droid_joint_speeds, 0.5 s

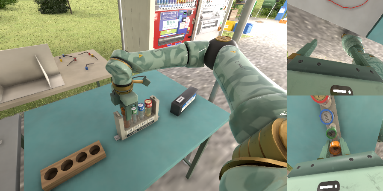R joints 112 55 -104 110 -117 99 -58, 486 -268 116, 1 1 -100, -99 15 -1, 30. L joints 31 134 -14 112 164 -102 38, 338 460 323, 0 0 -100, 0 -100 0, 110. Torso joints 251. Base. Head -44 38. Camera 166 -60 499, 57 -55 -61, -69 -72 0

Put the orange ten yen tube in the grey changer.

[-0.06, 0.00, -0.01, 0.00, -0.02, -0.06, 0.03, 0.78, 0.00, 0.00, 0.00, 0.00, 0.00, 0.00, 0.00, 0.00, 0.000, 0.000, 0.000, 0.000, 0.00, 0.00]
